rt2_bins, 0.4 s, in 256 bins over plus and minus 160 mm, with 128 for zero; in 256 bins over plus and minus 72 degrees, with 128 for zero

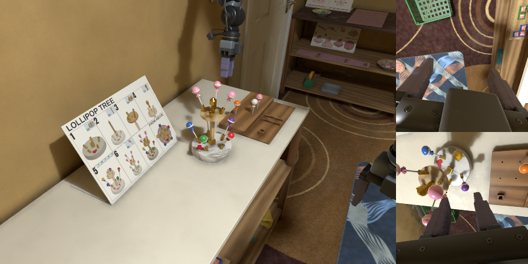R 248 -411 288, 25 15 -96, -89 -34 -29, 40. L 534 285 308, 0 0 -100, 0 -100 0, 94. Base. Camera 1113 354 814, -56 -60 -57, -73 68 1

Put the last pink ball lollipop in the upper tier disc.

0 64 127 96 121 136 124 147 128 128 128 128 128 128 0 128 128 128
